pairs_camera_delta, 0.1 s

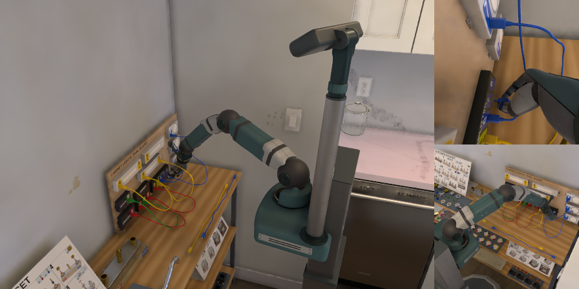R -243 167 1910, -69 70 20, 45 20 87, 1, tips 15 36 124, 16 58 125, 7 44 63. Camera 1940, 0 -89 -47

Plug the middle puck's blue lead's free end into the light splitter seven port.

position x=-1 y=+0 z=+1 rotation rx=-0.3 ry=+1.2 rz=+1.4 grip=-1 thumb thumb_x=+1 thumb_y=+16 thumb_z=-6 index index_x=+3 index_y=-15 index_z=-6 middle middle_x=+0 middle_y=+0 middle_z=+0
